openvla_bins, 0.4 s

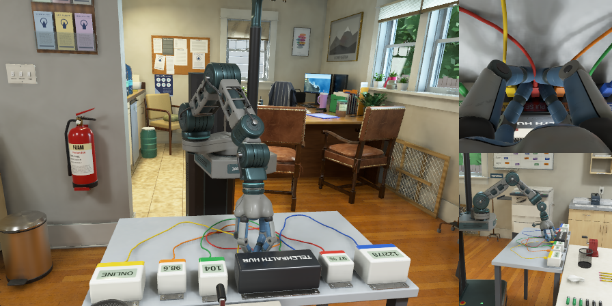R 67 267 844, 1 100 -3, 80 -2 -60, 13, tips 0 -13 156, 10 0 154, 0 19 158, -19 0 158. Base. Camera 509, 3 -97 -26

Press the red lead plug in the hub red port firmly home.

128 127 131 129 128 128 52 128 112 132 146 128 134 128 147 134 110 128 134 128 128 128
